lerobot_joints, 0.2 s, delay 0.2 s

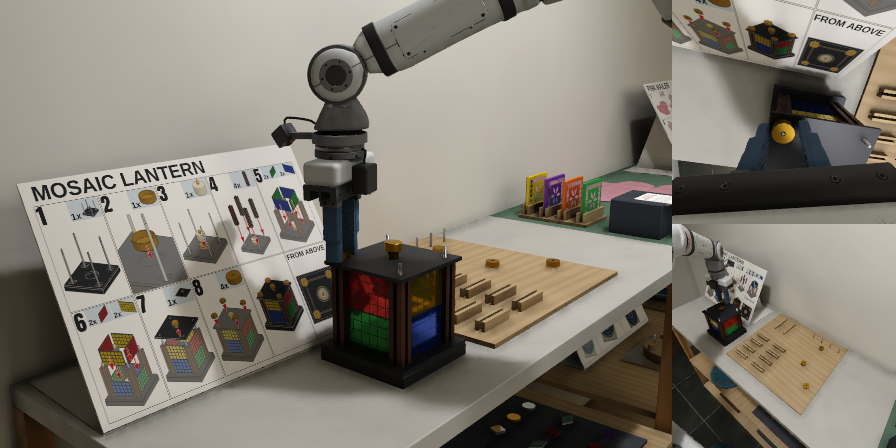R joints -30 47 69 0 64 -156, 639 332 155, 0 0 -100, 11 -99 0, 32. Torso joints 544. Camera 119 1107 423, 55 -80 -24, -83 -56 -2
{"j1.pos": -29.8, "j2.pos": 47.2, "j3.pos": 69.1, "j4.pos": 0.0, "j5.pos": 63.8, "j6.pos": -156.3, "grip.pos": 29, "t1.pos": 543.6}

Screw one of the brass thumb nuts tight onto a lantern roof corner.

{"j1.pos": -29.8, "j2.pos": 47.1, "j3.pos": 69.2, "j4.pos": 0.0, "j5.pos": 63.8, "j6.pos": -168.0, "grip.pos": 12, "t1.pos": 543.6}
